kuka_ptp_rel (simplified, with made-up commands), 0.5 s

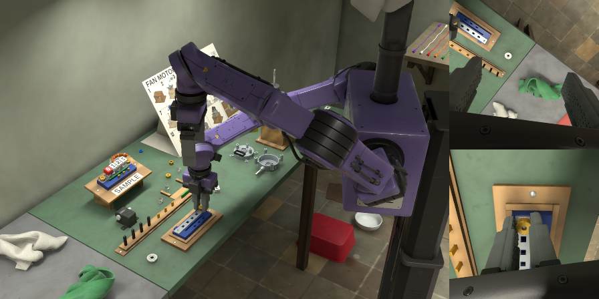R joints 63 11 107 74 25 113 125, 531 -5 867, 0 0 -100, -97 24 0, 17. L joints 151 38 48 89 -8 -117 74, 488 235 1239, 0 0 -100, 0 100 0, 94. Torso joints 783. Base. Camera 254 1236 1916, 13 -82 -55, -99 -15 -1

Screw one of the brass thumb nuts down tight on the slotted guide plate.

R: PTP_REL {A1 -1.24, A2 -0.43, A3 1.85, A4 -0.09, A5 -2.42, A6 1.55, A7 10.46}
R: GRIP(0.4)
